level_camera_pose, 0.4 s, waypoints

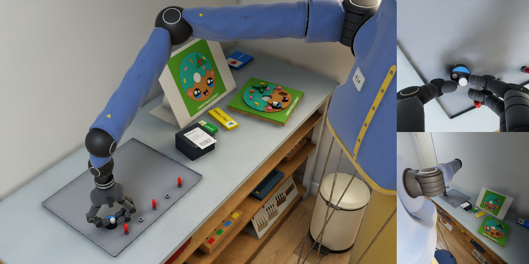R -272 1242 1061, 4 100 1, 93 -4 36, 21, tips 0 -23 159, 15 20 160, -15 21 160. Camera 1276, 1 63 78, 100 -1 0
R432810515504600501593496536021t500500500i500500500m500500500

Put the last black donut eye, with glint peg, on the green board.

R432811515503600501593497536014t500503500i500496500m500495500
